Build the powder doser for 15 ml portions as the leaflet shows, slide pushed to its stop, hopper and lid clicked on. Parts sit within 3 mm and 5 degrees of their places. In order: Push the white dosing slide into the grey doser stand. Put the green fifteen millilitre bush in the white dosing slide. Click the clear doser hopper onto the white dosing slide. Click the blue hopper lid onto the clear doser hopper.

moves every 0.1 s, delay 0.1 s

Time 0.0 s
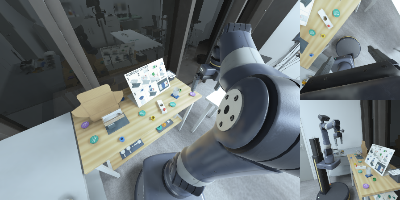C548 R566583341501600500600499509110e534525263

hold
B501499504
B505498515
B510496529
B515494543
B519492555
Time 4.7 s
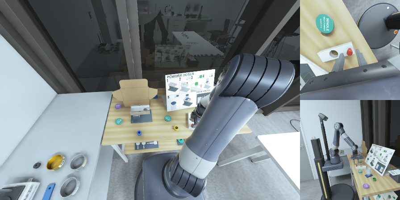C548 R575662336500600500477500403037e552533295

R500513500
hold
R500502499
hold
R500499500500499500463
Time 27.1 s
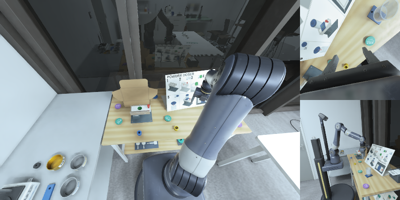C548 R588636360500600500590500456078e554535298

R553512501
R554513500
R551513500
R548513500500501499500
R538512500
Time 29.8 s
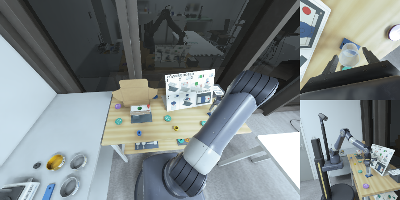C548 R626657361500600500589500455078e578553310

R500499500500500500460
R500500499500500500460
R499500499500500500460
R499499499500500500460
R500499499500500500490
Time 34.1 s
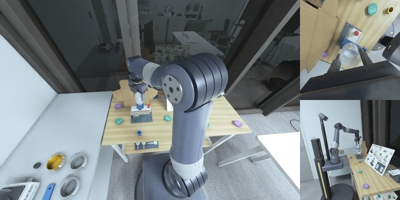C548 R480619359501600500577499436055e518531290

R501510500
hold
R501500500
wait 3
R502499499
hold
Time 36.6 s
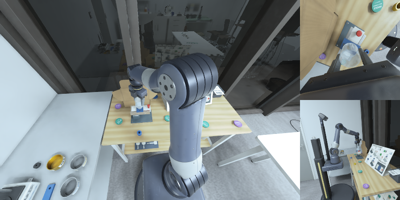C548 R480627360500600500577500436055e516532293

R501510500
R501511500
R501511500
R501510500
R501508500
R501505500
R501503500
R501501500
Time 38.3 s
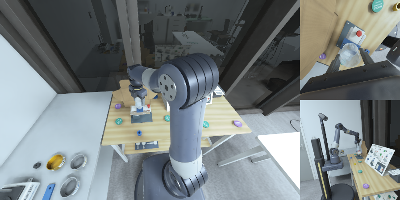C548 R480626359500600501577500436070e517532292

hold
hold
R501495499
R501487499
R502477501500500500488
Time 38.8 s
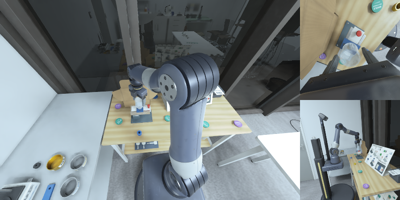C548 R480625359500600500577500436074e517532292

R503466504
R508460511500500500482
R515459519
R520461527500499500486
R523463531
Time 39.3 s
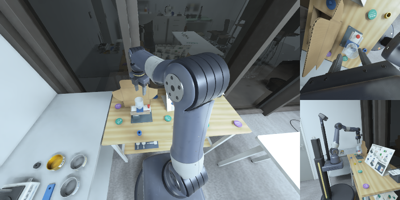C548 R486604367500600501578500437042e520531291

R524469536500500500494
R524477541
R522491545
R519506546
R516520545
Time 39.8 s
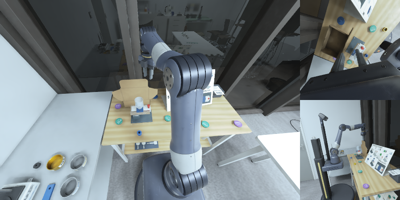C548 R497594387500600500577500437036e520536304

R513530543
R511536539
R509538535
R508541534
R507541531
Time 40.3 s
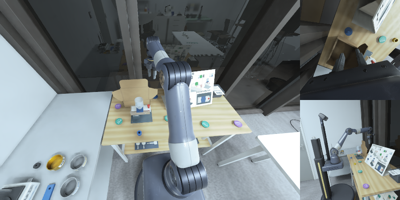C548 R503614411500600500577500437036e520555328

R507542528500500500500
R508544525
R508544519
R507540511
R506536502
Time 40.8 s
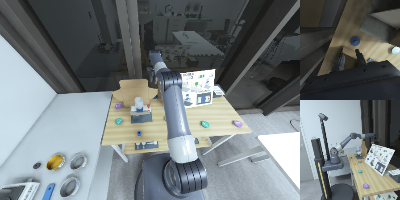C548 R507636422500600499577499437036e520570339

R506533492
R507533484501501500500
R506531480
R505526482
R503520488
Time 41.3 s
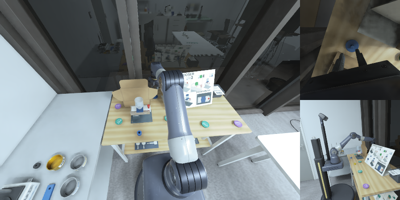C548 R510656416500600500577500436036e521567338

R502513494
R501505497
hold
hold
hold
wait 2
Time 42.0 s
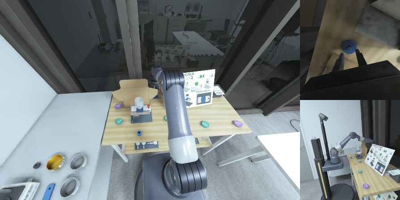C548 R510659415500600500577500436036e521567338

R500499499
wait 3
R501505501
R502511502
R503516502500501500500
R502518502
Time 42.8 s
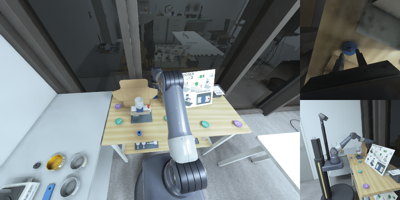C548 R511663415500600500577500436036e521570339

R502518501
R501513500
R500507499
hold
hold
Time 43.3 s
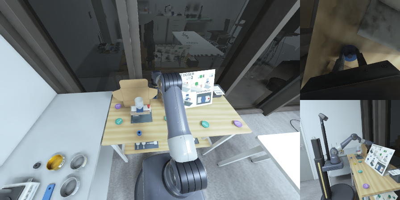C548 R511670416500600500576500436036e521573341

R501499499500500500464
hold
hold
hold
hold
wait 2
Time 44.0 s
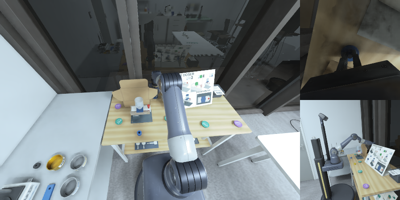C548 R511670416500600500576500436015e521573341

hold
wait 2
R500492500
R500483501
R500474508
R501469515
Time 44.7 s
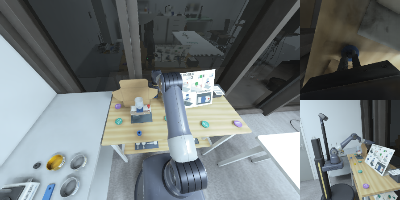C548 R511665417500600500576500436014e521572340

R500468518500499500500
R498467517
R495463511
R491460503
R487455494
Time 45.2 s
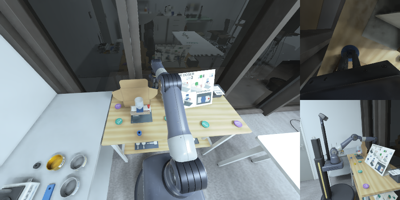C548 R509646424500600500577500436014e521574341

R485453487
R487452480
R491454475
R500456468499499501500
R509462464
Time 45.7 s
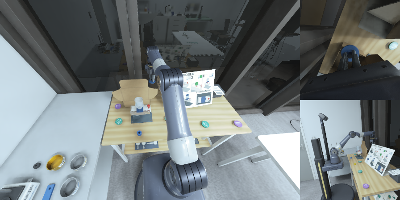C548 R503624417500600501577500436014e519562333

R518467461500500500500
R522472459
R521475454
R513479453
R498485452
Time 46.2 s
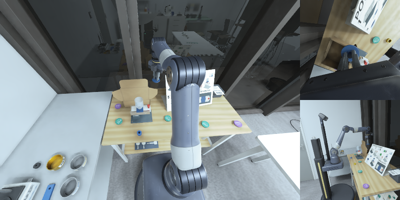C548 R511606393500600501577500437014e525537307

R481493455
R467500460
R460504467
R455507469
R457508469
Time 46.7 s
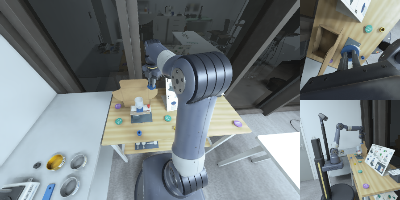C548 R497604372501600500577500437014e522531292

R462510470
R469512474499501501500
R481515483
R494515494
R500509499
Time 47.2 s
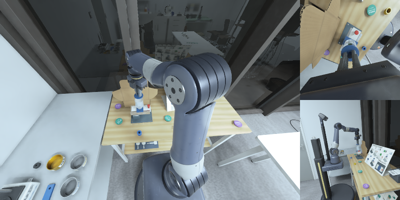C548 R480612359500600500577500436014e519530288

hold
R501500499
hold
hold
R502501500501501499500
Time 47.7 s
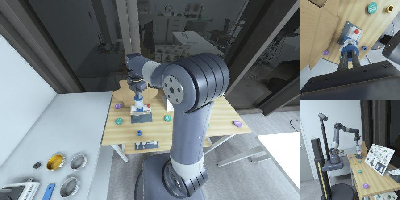C548 R480613359500600499577500436014e519530288

R503503501
R502504500
R501504500
R501504499
R501504499
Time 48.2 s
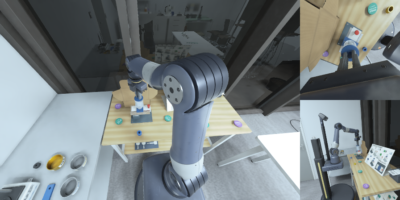C548 R481615359501600500576500435014e518530289

R501504499
R501504500
R501504500
R501504499
R501504499
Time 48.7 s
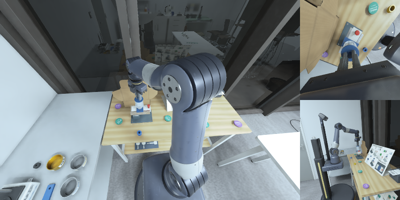C548 R481618359501600500576500435014e518531290

R501504500
R501506500
R501508500
hold
hold
R501506500
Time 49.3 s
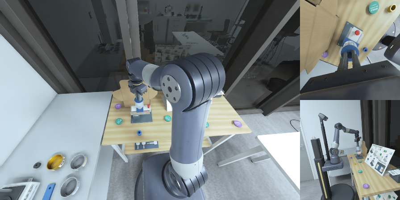C548 R480618360500600500576500435014e518531290

R501504500
R501502500
R501501500
R501499500
R501497500
hold
hold
hold
R501499499
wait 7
R501499499500500500516
hold
R501498499
hold
hold
hold
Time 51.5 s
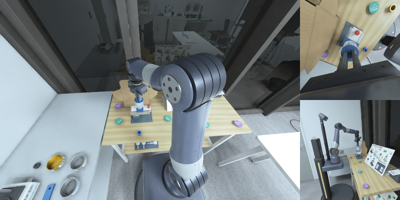C548 R481618359500600500576500435025e518530289

hold
R501500500
R501498500500500499510
R501491500
R501482498500500500511
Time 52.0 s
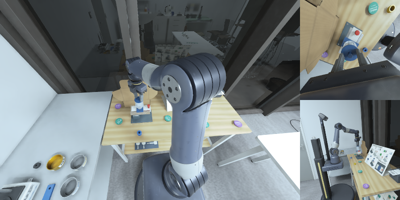C548 R481617359501600500576499435040e518530289

R504472493
R507467487
R512470477
R515479471
R513486474
